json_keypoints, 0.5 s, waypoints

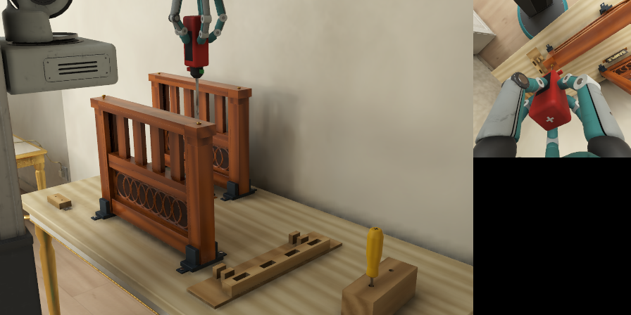R 365 -55 553, -2 1 -100, 98 19 -2, 40, tips 0 -26 146, 24 -7 146, 15 25 145, -16 24 146, -27 -8 146. Base. Camera -218 -1111 650, 52 80 -30, 84 -55 -1
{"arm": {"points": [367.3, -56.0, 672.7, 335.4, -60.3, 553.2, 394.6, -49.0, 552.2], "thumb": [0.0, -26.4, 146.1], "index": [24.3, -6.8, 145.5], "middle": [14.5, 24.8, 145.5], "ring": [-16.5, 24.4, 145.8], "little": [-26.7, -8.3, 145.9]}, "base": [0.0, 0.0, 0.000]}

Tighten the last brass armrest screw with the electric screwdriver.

{"arm": {"points": [368.0, -48.0, 676.6, 342.9, -50.6, 557.1, 387.4, -42.3, 556.2], "thumb": [0.0, 6.8, 125.2], "index": [-14.9, 5.0, 114.1], "middle": [-7.7, -10.7, 115.7], "ring": [6.5, -10.7, 115.8], "little": [14.3, 2.5, 114.9]}, "base": [0.1, 0.0, 0.000]}
